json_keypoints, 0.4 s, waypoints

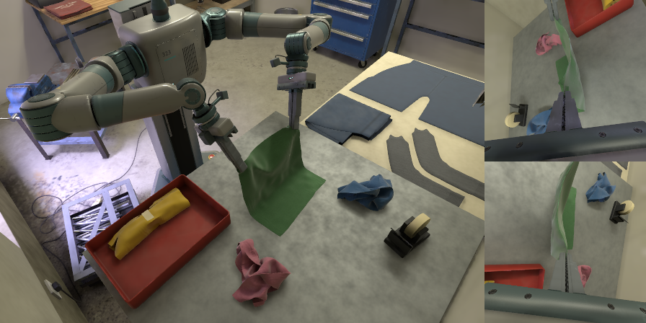R 666 -196 212, 46 18 -87, 88 0 47, 2. L 664 50 211, 41 -50 -76, -88 0 -48, 2. Base. Camera 1126 -593 887, -51 45 -73, 70 71 -5
{"right": {"points": [610.2, -217.5, 316.3, 656.1, -196.2, 207.0, 675.7, -196.1, 217.4]}, "left": {"points": [614.3, 110.0, 302.1, 654.2, 50.2, 205.3, 673.8, 50.2, 215.9]}, "base": [0.0, 0.0, 0.000]}

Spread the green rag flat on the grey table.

{"right": {"points": [575.1, -218.0, 279.8, 620.4, -196.8, 170.0, 642.3, -196.6, 181.9]}, "left": {"points": [580.9, 109.3, 265.9, 621.3, 49.4, 169.5, 638.9, 49.4, 179.0]}, "base": [0.0, -0.1, 0.000]}
